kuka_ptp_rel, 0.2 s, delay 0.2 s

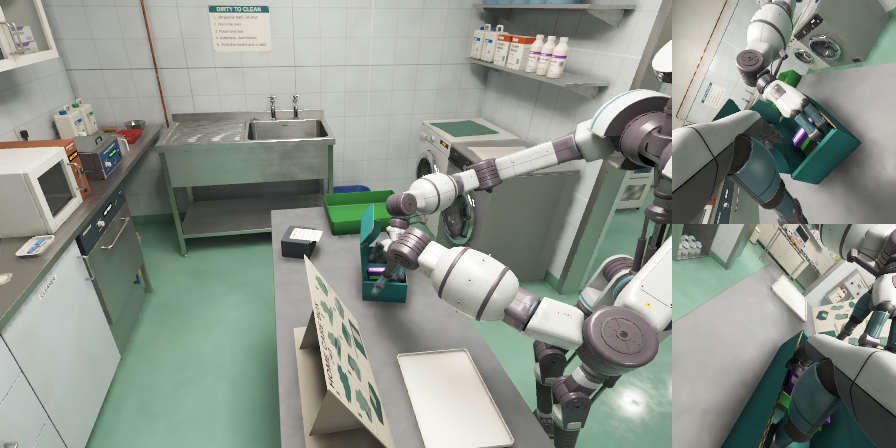R joints 59 30 -61 81 82 -59 -64, 721 -27 23, 24 4 -97, -7 100 2, 99, tips 22 -3 153, 28 117 154, 6 116 154. L joints 58 37 -51 85 85 -54 -70, 778 103 126, 44 -13 -89, 2 99 -14, 119, tips 22 14 152, 30 -129 154, 6 -128 154. Torso joints 563. Base. Camera 823 1061 843, 7 -87 -50, -100 -9 1

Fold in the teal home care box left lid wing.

R: PTP_REL {A1 0.08, A2 0.02, A3 0.02, A4 0.07, A5 -0.03, A6 -0.03, A7 0.06}
R: GRIP(84.3)
L: PTP_REL {A1 -1.36, A2 3.62, A3 0.20, A4 3.64, A5 1.31, A6 0.82, A7 0.32}
L: GRIP(117.6)
L: SET_thumb({thumb_x -0.8, thumb_y -1.2, thumb_z 0.2})
L: SET_index({index_x -0.1, index_y 1.1, index_z -0.2})
L: SET_middle({middle_x 0.1, middle_y -0.7, middle_z -1.1})
